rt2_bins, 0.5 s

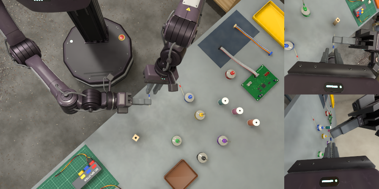R 508 311 147, 8 96 -25, 0 25 97, 4. L 466 330 156, 39 -31 -87, -7 -95 31, 18. Camera 607 281 994, -15 1 -99, 8 100 0

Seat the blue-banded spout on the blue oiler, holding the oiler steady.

0 172 106 173 131 62 136 255 141 154 139 148 107 170 111
